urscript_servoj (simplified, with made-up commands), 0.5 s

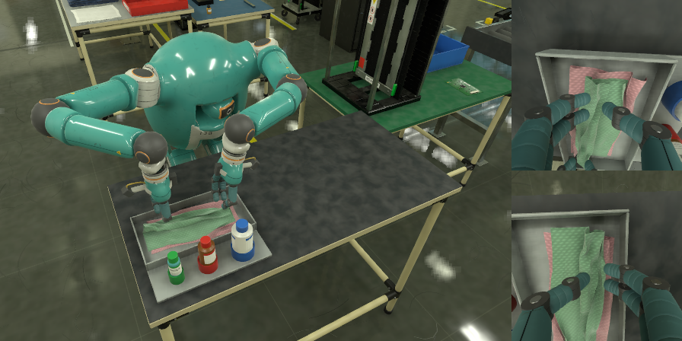R joints 118 90 -78 101 107 -95 -136, 494 -336 69, -11 1 -99, -99 9 11, 17, tips 0 -17 145, 12 17 146, -12 16 146. L joints 129 14 -69 52 -82 88 62, 535 -181 67, -6 -21 -98, 99 -10 -4, 14, tips 0 15 144, 12 -16 146, -12 -16 145. Torso joints 322. Base. Camera 1188 -483 798, -64 40 -66, 52 85 1
right: servoj([2.0550, 1.5624, -1.3602, 1.7623, 1.8683, -1.6618, -2.3764])
right: rq_move(221)
right: set_thumb([0.000, -0.017, 0.145])
right: set_index([0.012, 0.017, 0.146])
right: set_middle([-0.012, 0.016, 0.146])
left: servoj([2.2447, 0.2429, -1.2093, 0.9148, -1.4241, 1.5299, 1.0765])
left: rq_move(226)
left: set_thumb([0.000, 0.015, 0.144])
left: set_index([0.012, -0.016, 0.146])
left: set_middle([-0.012, -0.016, 0.145])
set_torso([0.322])
set_base([0.000, 0.000, 0.0000])

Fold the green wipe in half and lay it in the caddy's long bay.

right: servoj([2.0450, 1.5611, -1.3638, 1.7557, 1.8779, -1.6687, -2.3839])
right: rq_move(215)
right: set_thumb([0.000, -0.019, 0.146])
right: set_index([0.012, 0.018, 0.147])
right: set_middle([-0.012, 0.018, 0.147])
left: servoj([2.2250, 0.2598, -1.2014, 0.9482, -1.4227, 1.5065, 1.0866])
left: rq_move(215)
left: set_thumb([0.000, 0.019, 0.146])
left: set_index([0.012, -0.018, 0.147])
left: set_middle([-0.012, -0.018, 0.146])
set_base([0.000, 0.000, 0.0006])
